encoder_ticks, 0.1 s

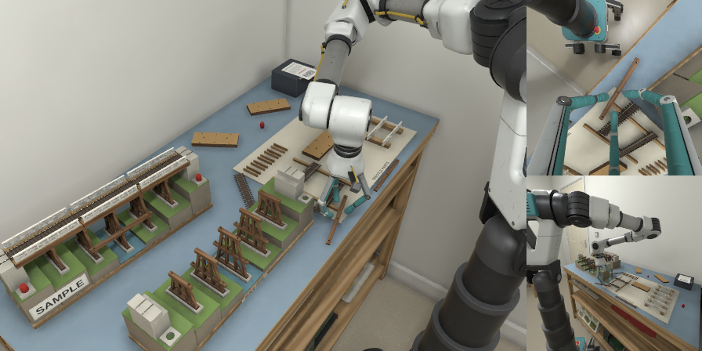R joints 68 71 -101 133 -117 80 -85, 240 -271 41, -6 -11 -99, 88 -47 0, 38, tips 0 -18 200, 25 14 199, -25 15 200. Torso joints 485. Base. Camera 500 480 817, -7 -75 -66, -100 9 0
2820,2858,903,3565,712,2961,1081,38,0,-18,200,25,14,199,-25,15,200,485,0,0,2048

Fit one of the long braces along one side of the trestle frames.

2824,2829,893,3552,708,2955,1100,37,0,-18,199,25,15,199,-25,15,199,485,0,0,2048
